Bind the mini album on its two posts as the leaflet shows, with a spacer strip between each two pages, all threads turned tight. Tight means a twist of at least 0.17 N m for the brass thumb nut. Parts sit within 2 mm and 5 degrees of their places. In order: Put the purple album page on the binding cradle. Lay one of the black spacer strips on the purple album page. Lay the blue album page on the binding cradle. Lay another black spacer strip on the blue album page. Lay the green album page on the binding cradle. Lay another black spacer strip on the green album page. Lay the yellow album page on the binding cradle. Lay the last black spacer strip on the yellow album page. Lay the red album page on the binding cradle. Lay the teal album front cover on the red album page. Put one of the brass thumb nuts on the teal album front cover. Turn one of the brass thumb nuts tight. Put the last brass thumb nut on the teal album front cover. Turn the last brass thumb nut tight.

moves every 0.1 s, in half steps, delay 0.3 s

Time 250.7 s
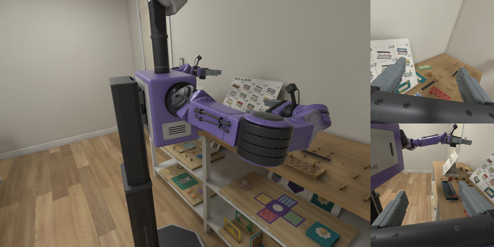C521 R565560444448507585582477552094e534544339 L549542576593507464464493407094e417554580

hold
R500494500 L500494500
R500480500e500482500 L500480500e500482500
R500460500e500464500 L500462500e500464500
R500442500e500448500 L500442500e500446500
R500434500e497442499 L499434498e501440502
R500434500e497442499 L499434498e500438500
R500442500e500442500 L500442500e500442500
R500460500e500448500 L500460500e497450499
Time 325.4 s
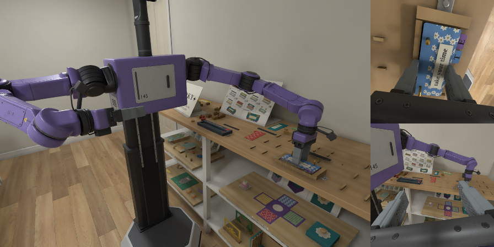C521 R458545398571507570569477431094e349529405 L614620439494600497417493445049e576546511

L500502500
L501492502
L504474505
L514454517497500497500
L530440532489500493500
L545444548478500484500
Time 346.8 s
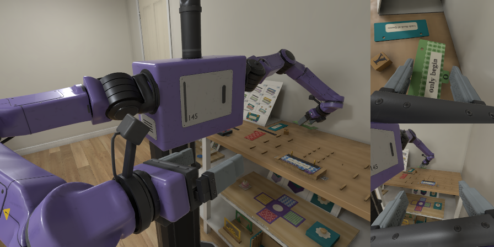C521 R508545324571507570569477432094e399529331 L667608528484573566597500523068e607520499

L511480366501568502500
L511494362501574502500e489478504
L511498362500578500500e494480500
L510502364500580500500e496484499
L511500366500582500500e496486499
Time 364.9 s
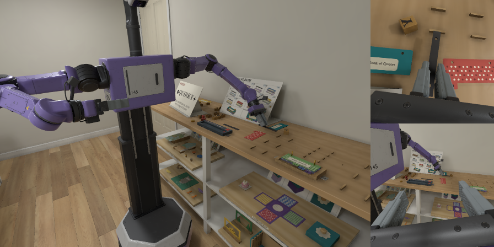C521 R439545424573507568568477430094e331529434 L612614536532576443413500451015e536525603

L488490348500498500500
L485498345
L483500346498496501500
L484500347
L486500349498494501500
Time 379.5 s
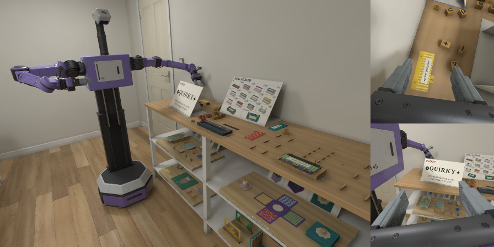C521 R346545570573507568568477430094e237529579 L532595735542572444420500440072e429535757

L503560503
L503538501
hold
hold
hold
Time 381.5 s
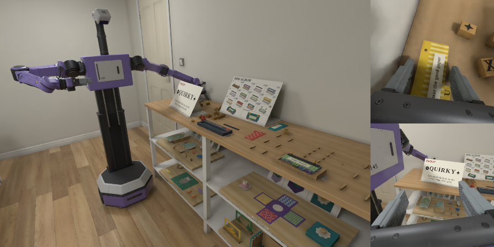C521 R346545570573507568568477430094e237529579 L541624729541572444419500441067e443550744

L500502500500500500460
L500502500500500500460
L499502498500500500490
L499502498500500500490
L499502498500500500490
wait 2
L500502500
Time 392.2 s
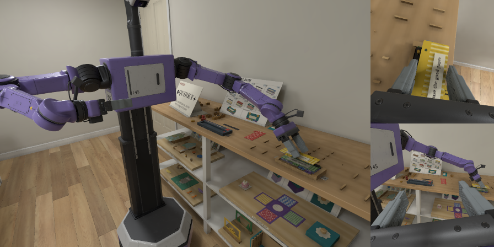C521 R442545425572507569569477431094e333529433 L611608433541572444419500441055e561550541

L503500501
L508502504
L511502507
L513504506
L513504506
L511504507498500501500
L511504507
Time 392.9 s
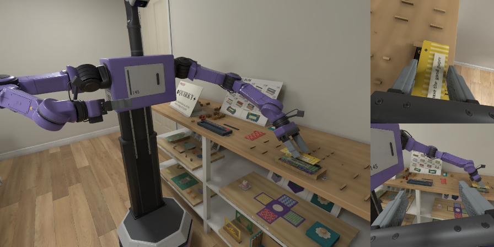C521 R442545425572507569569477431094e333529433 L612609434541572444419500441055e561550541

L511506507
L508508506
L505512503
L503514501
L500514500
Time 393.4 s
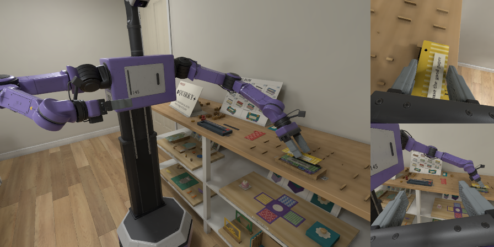C521 R442545425572507569569477431094e333529433 L615609435541572443419500441055e561551542

L500514500
L500514500
L500516500
L501514502
L500514500
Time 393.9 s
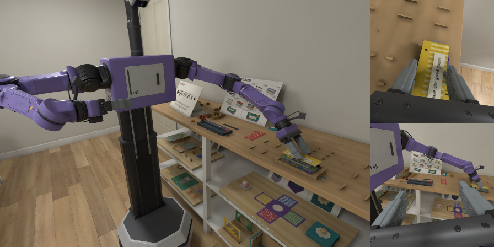C521 R442545425572507569569477431094e333529433 L615612435541572443419500441055e560552541

L500514500
L500514500
L500514500
hold
hold
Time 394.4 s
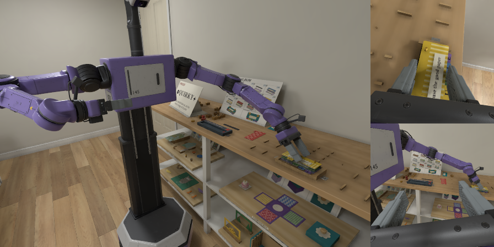C521 R442545425572507569569477431094e333529433 L615615435541572443419500441055e560553540

hold
hold
hold
L500502500500500500510
L500500500500500500508
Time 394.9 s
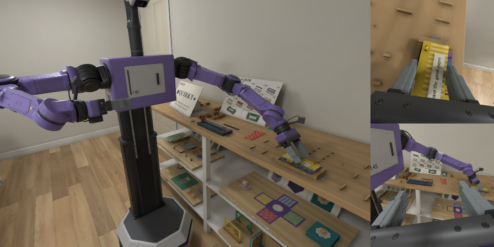C521 R442545425572507569569477431094e333529433 L615616435541572443419500441055e560553540

hold
hold
L499486503
L499464503
L496436514
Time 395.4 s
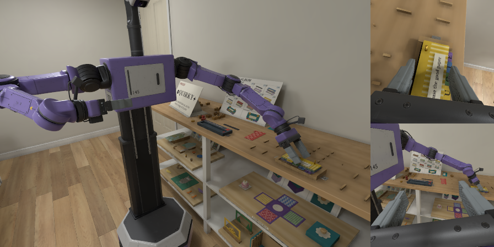C521 R442545425572507569569477431094e333529433 L615616435541572443419500441063e560553540

L491412530
L483410563e513458584
L472426595503502501500
L465450625503502503483
L460474641505502503500
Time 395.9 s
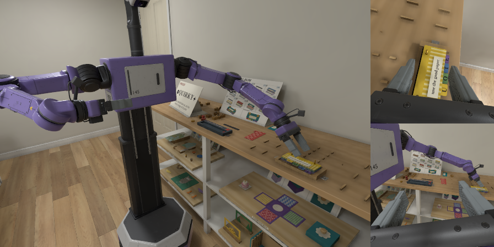C521 R442545424572507569569477431094e333529433 L614605439541571443419500441063e562548547

L459490650506502504500
L456498653506502504500
L456502653506504506500
L454502654
L456502655506504506500
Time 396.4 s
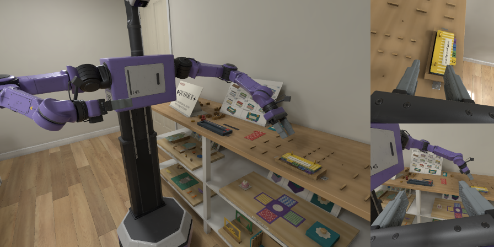C521 R442545425572507569569477431094e333529433 L607599464540573445418501442046e560537571

L456502655e432410596
L456502653506502504500e426406588
L456502649506502504500
L458500642506502504500
L463500632
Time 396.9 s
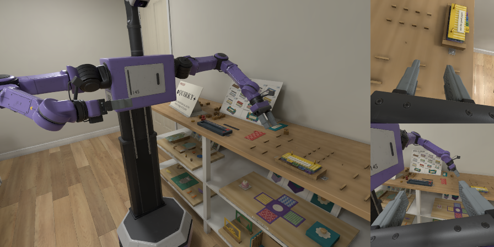C521 R442545425572507569569477431094e333529433 L599599493537576446417500444046e549522592

L467502618503502503500
L471502604
L479502578503502501500e455452517
L486500549
hold
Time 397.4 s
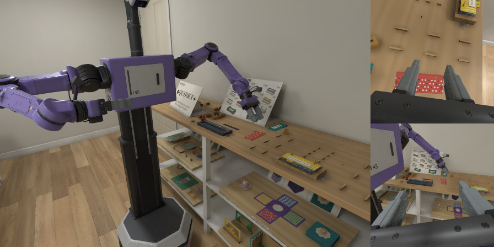C521 R442545425572507569569477431094e333529433 L592599517535578448417500445046e535508602

L499500509
hold
hold
hold
B497500500
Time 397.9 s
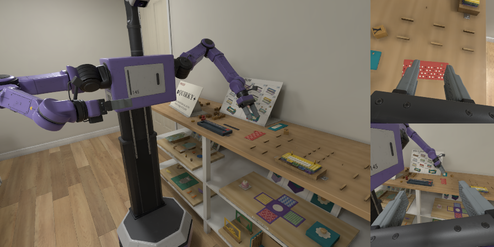C521 R442545425572507569569477431094e333529433 L591599523534578448416500445046e531504603

B487500500
B472500500
B457500500
B446500500
B439500500
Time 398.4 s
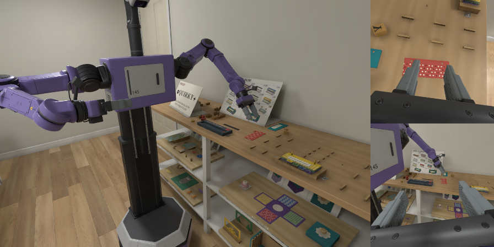C521 R440546427572507569569478431094e330529437 L589600526534579449416500445046e528504607

B436500500
B438500500
B443500500
B453500500
B465500500
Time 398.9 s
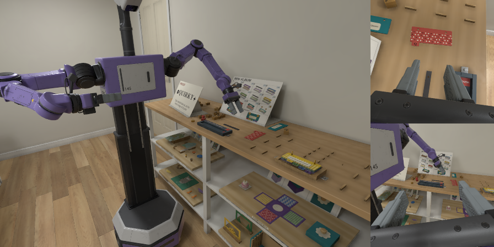C521 R423545454572507569569477431094e314529462 L571599553534578448416500445046e512504632

B480500500
hold
hold
hold
hold
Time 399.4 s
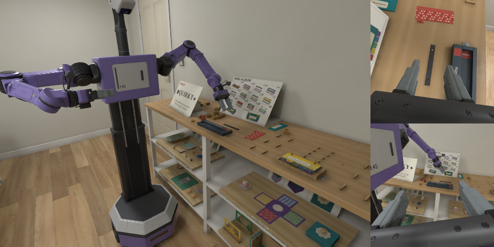C521 R414545468572507569568477431094e305529475 L562599566534578448416500445046e503504645

hold
hold
hold
hold
L501518497
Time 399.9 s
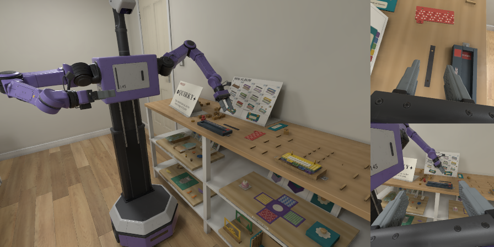C521 R414545467572507569569477431094e306529474 L563599565534578448416500445046e504504645

L500536500
L498556501
L500566500
L499564498
L499556498
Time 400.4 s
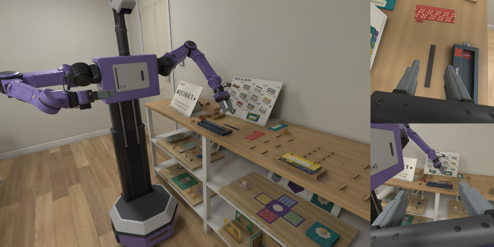C521 R414545466572507569569477431094e306529474 L563603565534579448416500445046e506506644

L497538499
hold
L500508500
L500504500
hold
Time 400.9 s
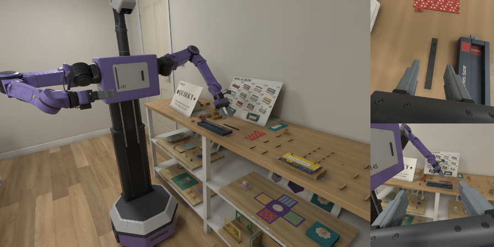C521 R414545466572507569569477431094e306529474 L563613565534578448416500445046e509514644

hold
L507512489500500500480
L516524478
L522536465
L526544462
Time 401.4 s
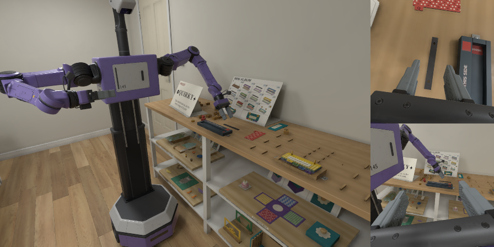C521 R414545466572507569569477431094e306529474 L563614564534579448416500445041e509514644

L521544468
L515542476
L510534484
L506526492
L503516495
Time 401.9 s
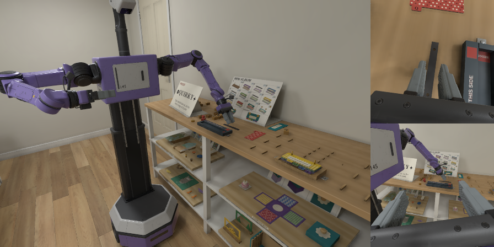C521 R414545466572507569569477431094e306529474 L567621558534579448416500445026e515522640

hold
hold
L500504500501500502474
hold
hold
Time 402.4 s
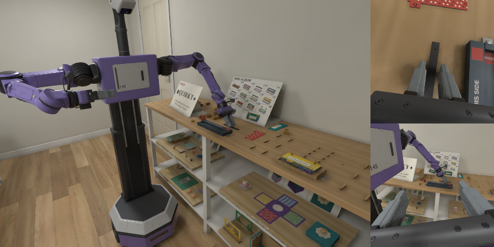C521 R414545467572507569569477431094e306529474 L568624557534578448416500445026e517525639

hold
hold
hold
L502488499
L502470499
L502442499e486464509
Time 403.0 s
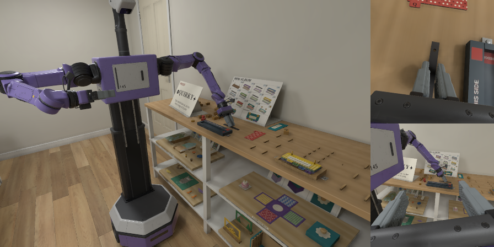C521 R414545466572507569569477431094e306529474 L568624557534579448416500445015e517525639

L497420499
L496398487
L489388468
L481398437
L474420408500500500500
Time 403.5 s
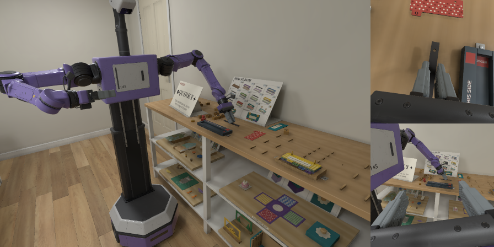C521 R414545466572507569569477431094e306529474 L568614557534579449417500445015e514519641

L468450384
L466472370
L465488366
L465494368
L466498378
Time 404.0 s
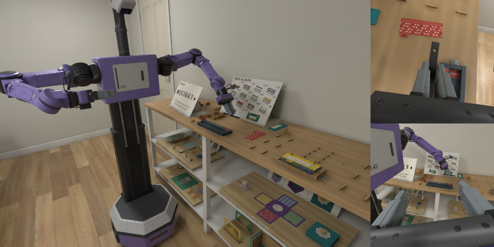C521 R414545466572507569569477431094e306529474 L563600541533579449417500445015e516520639

L468498390
L473498404
L478498419
L484498444
hold
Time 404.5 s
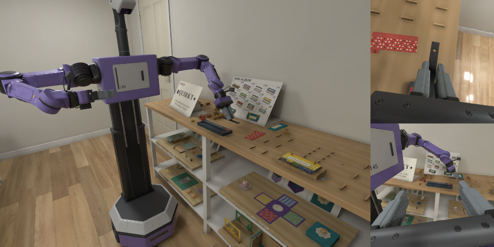C521 R414545466572507569569477431094e306529474 L557599518534579449417500445015e527530626

hold
hold
hold
hold
hold
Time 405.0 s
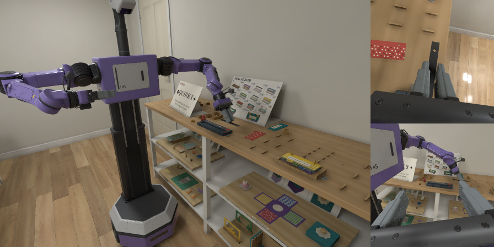C521 R414545466572507569569477431094e306529474 L555599511534579449417500445015e530533620

B505500500
B515500500
L501502497 B527500500
B537500500
B547500500
B555500499
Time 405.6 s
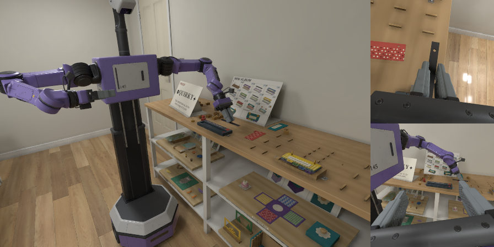C521 R416545464572507569568477431094e308529470 L557598509534578448417500445015e533533616

B562500499
B567500499
B571500500
B572500500
B572500499
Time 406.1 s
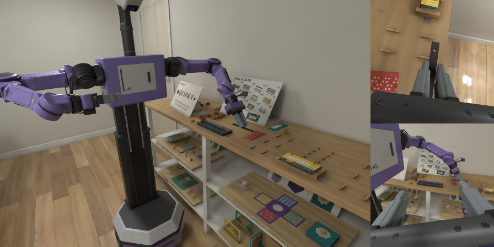C521 R431545442572507569568477431094e324529447 L572599486534579448417500445015e548533592

B570500499
B566500499
B560500500
B553500500
B544500500
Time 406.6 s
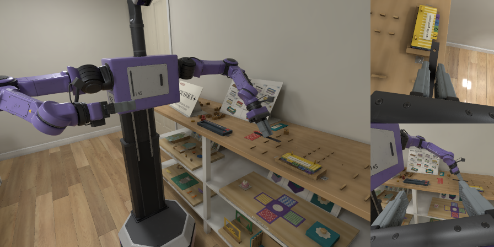C521 R451545411572507569568477431094e343529417 L592600455534579449417500445015e568533562

B534500500
B523500500
B511500500
hold
hold
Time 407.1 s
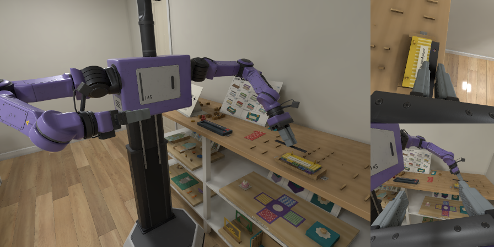C521 R464545391572507569568477431094e355529399 L605600436534579449417500445015e580533544

L498516507 B500500500
L502538506
L502556506
L502556506
L498540507
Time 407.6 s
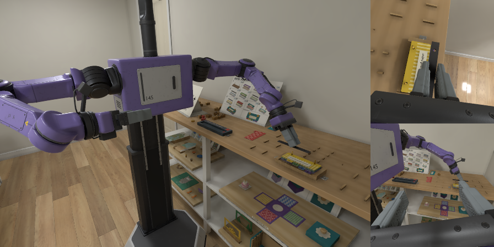C521 R464545391572507569568477431094e355529399 L605600435534579448416500445015e580533543

hold
L499508503
hold
hold
hold
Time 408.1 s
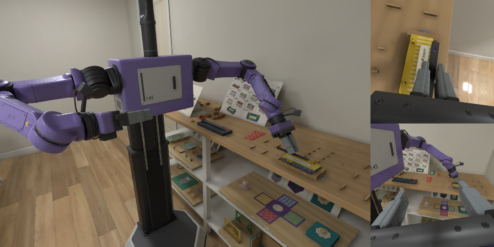C521 R464545391572507569568477431094e355529399 L605608436534579448416500445015e580535542

L518498505
L536494507
L556494509
L566492510
L564500509
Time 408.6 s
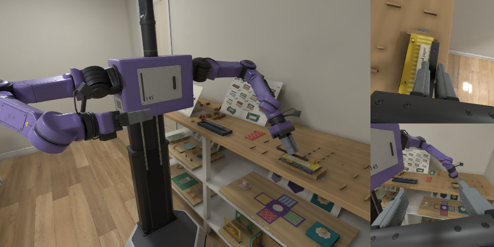C521 R464545390572507569568477431094e355529399 L606608436534579449416500445015e580535542

L555506507
L537514505
L522516503
L509514503
hold
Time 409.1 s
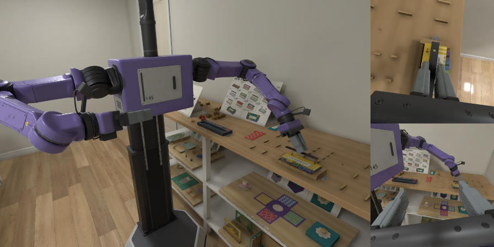C521 R464545390572507569568477431094e355529399 L617608438534579448416500445015e581534542

hold
L500502500
hold
hold
hold
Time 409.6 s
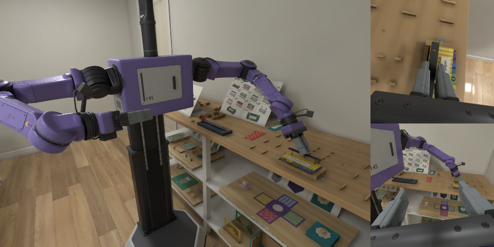C521 R464545390572507569568477431094e355529399 L619610438534579448416500445015e581535542

L500502500
L500504500500498500500
L500506500
L498510501
L498512501
L498514501
L500514500
L500514500
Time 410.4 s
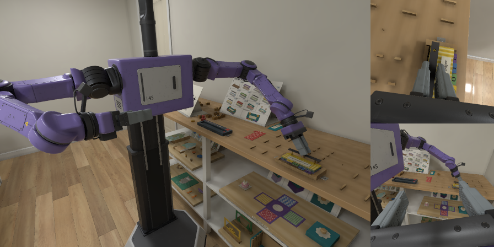C521 R464545390572507569568477431094e355529399 L619611438534579449417500444015e581535541

L500512500
L500512500
L500512500
L500512500
hold
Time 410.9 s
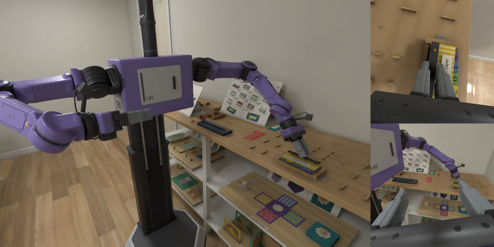C521 R464545390572507569568477431094e355529399 L619614438534579449417500444015e581536540

hold
L500502500
hold
hold
L500500500500500500510
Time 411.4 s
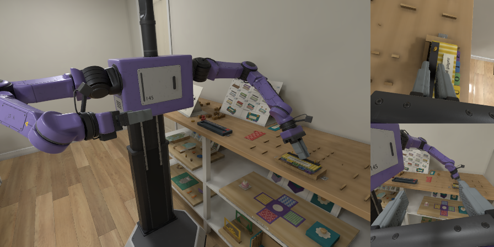C521 R464545390572507569568477431094e355529399 L619616438534579449417500444015e581537540

L500500500500500500506
hold
hold
L497488503
L494470513
L488456535503508501540
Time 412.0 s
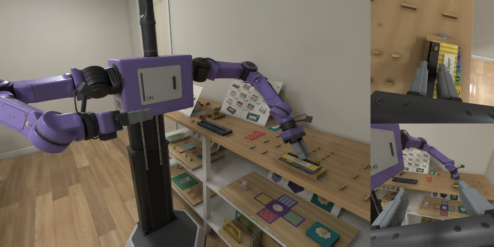C521 R464545391572507569568477431094e355529399 L619616438534579449417500444021e581537540

L479454566506518504540
L472464593513534508540
L465478612518548511532
L463492624525558511500
L459498625528566510500e456452559
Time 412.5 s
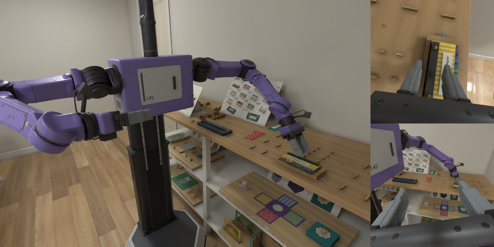C521 R464545390572507569568477431094e355529399 L617610444531580449414500448063e578532548

L456502624530570509500
L455502620530572507500
L456502617531574505500
L458502617530574501500
L459502619531574498500
